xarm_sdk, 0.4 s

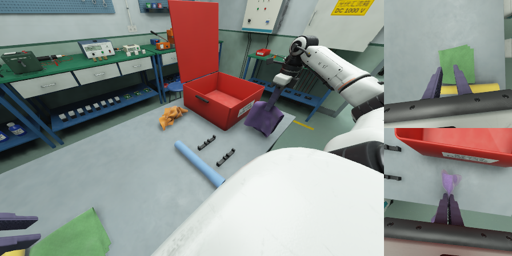R 276 -685 962, 5 3 -100, 0 -100 -3, 4. L 399 163 971, 14 -17 -98, -99 -2 -13, 30. Base. Head -42 42. Camera 132 -56 1307, 55 -50 -67, -67 -74 0
right.set_servo_cartesian([275.9, -685.3, 961.6, -178.0, -3.1, -0.4])
right.set_gripper_position(24)
left.set_servo_cartesian([399.3, 162.9, 970.6, -172.2, -10.0, -90.0])
left.set_gripper_position(199)
base.move(0.0, 0.0, 0.0)
head.move(-41.9, 42.1)

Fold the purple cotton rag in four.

right.set_servo_cartesian([276.0, -676.9, 950.3, -173.9, -3.0, -0.6])
right.set_gripper_position(14)
left.set_servo_cartesian([399.2, 163.0, 970.3, -172.2, -10.0, -90.0])
base.move(-0.1, 0.0, 0.0)
head.move(-41.8, 42.1)
